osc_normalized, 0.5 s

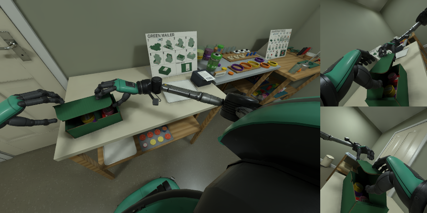R 503 -26 145, 17 78 -60, 13 58 80, 63, tips 16 10 125, 21 86 126, 5 91 125, -13 85 121, -27 86 109. L 502 141 170, 21 -72 -66, -21 63 -75, 66, tips 15 -6 124, 21 -87 125, 4 -87 125, -12 -88 122, -27 -89 109. Base. Head -30 42. Camera 129 -42 484, 55 -37 -75, -50 -87 7

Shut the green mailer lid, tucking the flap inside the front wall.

[0.000, 0.000, 0.000, 0.000, 0.000, 0.000, -0.36, 0.002, -0.007, 0.000, 0.000, 0.001, 0.000, 0.000, 0.009, 0.000, 0.000, 0.000, 0.000, 0.000, 0.000, 0.000, 0.063, 0.011, 0.206, 0.422, 0.242, 0.514, -0.21, 0.001, -0.012, 0.000, 0.000, 0.011, 0.000, 0.000, 0.007, 0.000, 0.000, 0.011, 0.000, 0.000, 0.012, 0.001, 0.000, 0.000, 0.000, 0.000, 0.000]
